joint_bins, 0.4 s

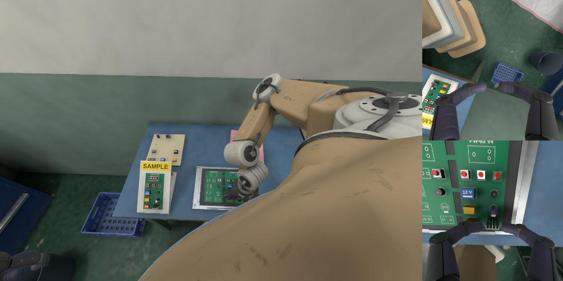R joints 64 35 -124 133 -65 -48 -45, 137 -255 28, 0 0 -100, -68 -74 0, 29, tips 0 -23 130, 0 22 130. L joints 109 43 -118 124 -70 3 60, 320 288 200, 0 0 -100, 31 95 0, 19, tips 0 18 130, 0 -17 130. Torso joints 598. Base. Head -40 53. Camera 73 -48 659, 46 -39 -80, -64 -77 0

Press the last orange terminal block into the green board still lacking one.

138 126 128 142 115 133 152 59 128 128 128 128 128 128 128 128 128 128 128 128 128 39 128 128 128 128 128 128 128 128 128 128 128 128
